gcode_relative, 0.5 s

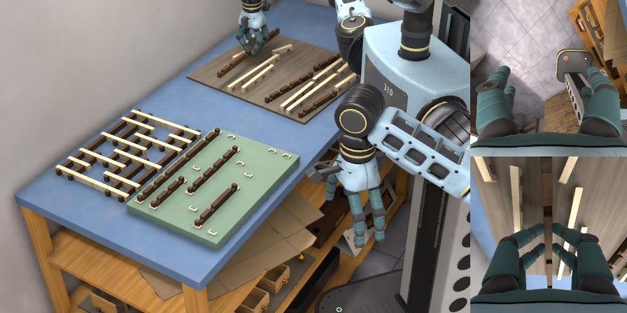R 187 -733 870, 0 -1 -100, -60 80 -1, 6, tips 18 -12 130, 19 11 131, -19 11 130, -19 -11 130. L 342 328 1086, 0 0 -100, 0 -100 0, 112, tips 19 65 131, 19 -65 131, -19 -65 131, -19 65 131. Base. Camera 770 1152 1911, -20 -77 -60, -95 29 -6

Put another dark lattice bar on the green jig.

T1 G91 G1 X36.5 Y113.5 Z2.3 A0.3 B-0.2 C0.5 S0.0
T2 G91 G1 X0.0 Y0.3 Z-0.1
